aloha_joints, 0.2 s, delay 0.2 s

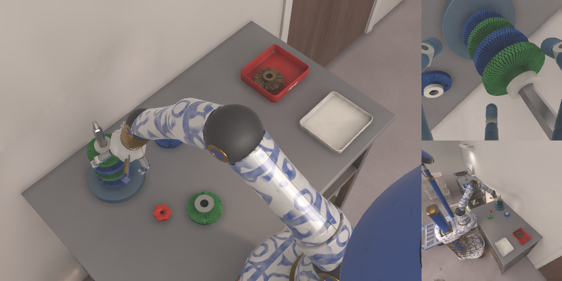R joints -15 38 -8 97 23 18 -25, 655 109 166, 45 12 -89, 85 24 46, 123, tips 0 -69 147, 60 35 146, -60 35 147. Torso joints 592. Base. Camera -2 368 1232, 41 -36 -84, -70 -71 -3
[-0.261, 0.667, -0.133, 1.701, 0.395, 0.317, -0.440, 0.86, 0.000, -0.069, 0.147, 0.060, 0.035, 0.146, -0.060, 0.035, 0.147, 0.592, 0.000, 0.000, 0.000]

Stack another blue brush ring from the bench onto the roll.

[-0.215, 0.541, -0.138, 1.840, 0.370, 0.363, -0.473, 0.86, 0.000, -0.069, 0.147, 0.060, 0.035, 0.147, -0.060, 0.034, 0.147, 0.591, 0.000, 0.000, 0.000]
